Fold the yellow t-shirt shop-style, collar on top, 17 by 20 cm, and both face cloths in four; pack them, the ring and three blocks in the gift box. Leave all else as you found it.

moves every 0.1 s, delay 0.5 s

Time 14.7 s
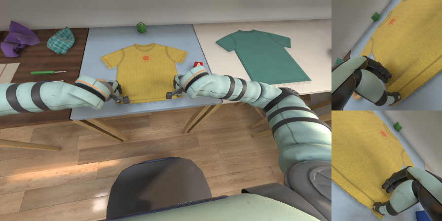C565 R518606320500600500484500599030t513517605i518560605m504559605e595575290 L454607310500600500516500401030t513484604i518440605m504441605e387553264 E491549

Rt500506499i500495500m500495500 Lt500495500i500504500m500505500
Rt500506500i500495500m500495500 Lt500495500i500504500m500505500
Rt500506500i500495500m500495500 Lt500495500i500504500m500505500
Rt500505500i500495500m500495500 Lt500495500i500504500m500505500
R500501500t500506500i500494500m500494500 Lt500494500i500504500m500506500
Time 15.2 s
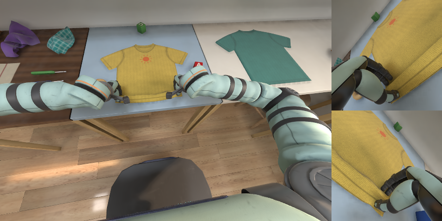C565 R518606320500600500484500599018t513523605i518553605m504553605e595575290 L454607310500600500516500401019t512479605i518446605m504448605e387553264 E491549

Rt500506499i500494499m500494499 Lt500494500i500504500m500506500
Ri500493498m500494499 Lt500494499i500504500m500506499
R500501499t500507498i500495499m500497499 Lt500496499i500505500
Rt501518494i499489496m500494497 Lt500498499i500506499m500501499
Rt503528487i497482491m501491494 Li500507498m500501499
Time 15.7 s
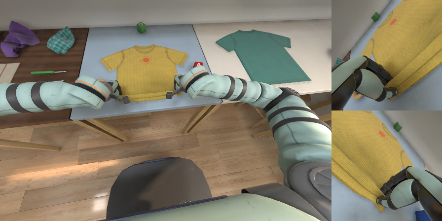C565 R518606320500600500484500599004t513530605i518547606m504546606e595575290 L454607310500600500516500401007t512473605i518452605m504455606e387553264 E491549

Rt504533484i497480490m501489494 L500501499t501492498i499504498m500503498
R500500499 Lt502481494i499510496m501507497
Lt504471488i498516492m501510495
Ri497479489 Lt504469485i498519490m501511493
R500501500
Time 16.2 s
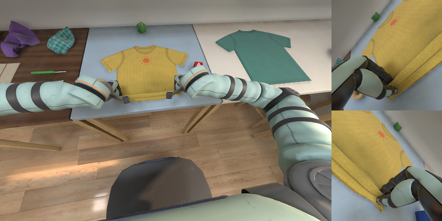C565 R518606320500600500484500599000t513530605i519543606m503543606e595575290 L454606310500600500516500401002t512472605i518456606m503459606e387553264 E491549

Lm501511494
Rt504531484
hold
hold
hold
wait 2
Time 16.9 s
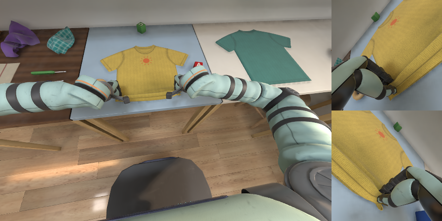C565 R518606320500600500484500599000t513532605i518543606m505542606e595575290 L454607310500600500516500401000t512471605i517458605m503459606e387553264 E491549

L500502499
hold
L500501499
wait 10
R500498500 L500497500
R500494500 L500493500
R500488501 L500487501
R500483501 L500482501m500512493
R500480501 L500480501
R500479502 L500479502
R499479503 L500479503
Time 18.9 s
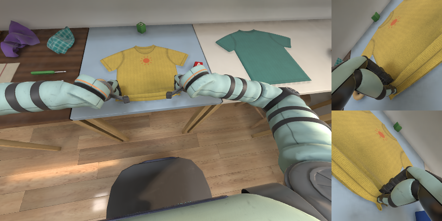C566 R518605320500600500484500599000t513532605i518543606m505542606e595574290 L454605310500600500516500401000t512471605i517458605m505459606e387552264 E491549

R499480504 L499480504t504469485
R499480504 L499480505
R499479505 L500479505
R500479505 L499479505
R500480506 L499480505
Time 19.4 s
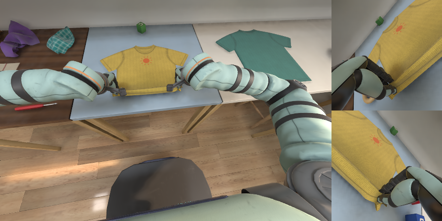C566 R518596322500600500484500599000t513532605i518543606m505542606e595568294 L454595312500600500516500401000t512471605i517458605m503459606e386545264 E491549

R499480506 L499480506
R499480506 L499480507
R499480507 L499481507
R499482506 L499483506
R499486505e495498503 L499486505
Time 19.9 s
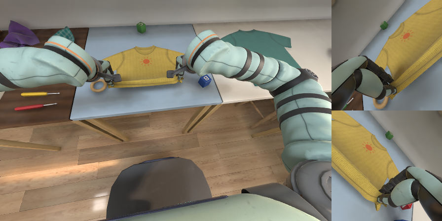C566 R517586325500600500484500599000t513532605i518543606m505542606e594561296 L453586315500600500516500401000t512471605i517458605m503459606e387540264 E491549

R499490503 L500490503
L500494501
hold
hold
hold
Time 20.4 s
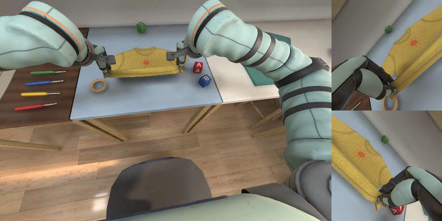C566 R516576329500600500484500599000t513532605i518543606m505542606e592554299 L453576319500600500516500401000t512471605i517458605m503459606e388534265 E491549

hold
R500498499
R501497498 L501500499
hold
hold
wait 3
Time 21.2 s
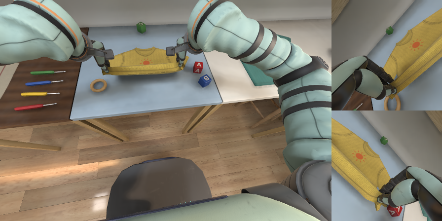C566 R516575329500600500484500599000t513532605i518543606m505542606e591553299 L453575320500600500516500401000t512471605i517458605m503459606e388534265 E491549

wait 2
R500494501 L500494501
R499489503 L499489503
R499483505 L499483504
R499479506 L499478506
R499475507 L499475506
R499474506 L499473506
R499473505 L499473505
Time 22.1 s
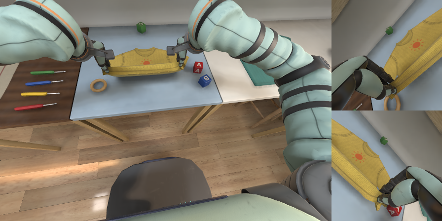C566 R516574330500600500484500599000t513532605i518543606m505542606e591553299 L453574320500600500516500401000t512471605i517458605m503459606e388533265 E491549

R499473504e492488504 L500473504
R499473503 L500472503
R500473502501500500500 L499472502
R500472501 L500472500
R500473499 L500473498
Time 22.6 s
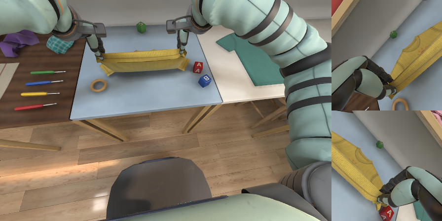C566 R516562334500600500484500599000t513532605i518543606m505542606e589543301 L452562324500600500516500401000t512471605i517458605m503459606e390527265 E491549

R500472498 L500472498
R501470497 L500470497
R501469495e494483499 L501469495
R501470494e494484499 L501469494
R501471493e495483498 L502471493
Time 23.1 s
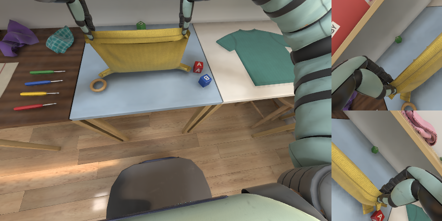C566 R515547335500600500484500599000t513532605i518543606m505542606e586533301 L452547325500600500516500401000t512471605i517458605m503459606e392519265 E491549

R502473492 L502474492
R502476491 L501476491
R502479489 L501479490
R502482486 L503483486
R503485482 L503485481
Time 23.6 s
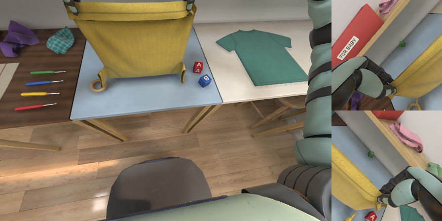C566 R516532334500600500484499599000t513532605i518543606m505542606e584522300 L452531324500600500516500401000t512471605i517458605m503459606e395511264 E491549

R504487477 L504487476
R504488473 L504488473
R504491471e506489492 L504490471
R504493471 L505493471
R504497472 L505497473
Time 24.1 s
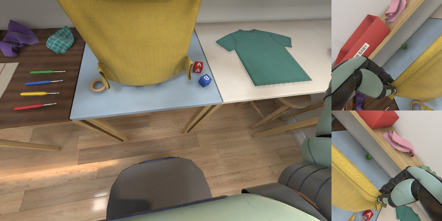C566 R516521328500600501484499599000t513532605i518543606m505542606e585512296 L453521318500600500516500401000t512471605i517458605m503459606e396504260 E491549

R504500474 L504500474
R504503475 L504503475
R504505475 L503506475e495501494
R504507476 L503508476
R504509479 L503509478
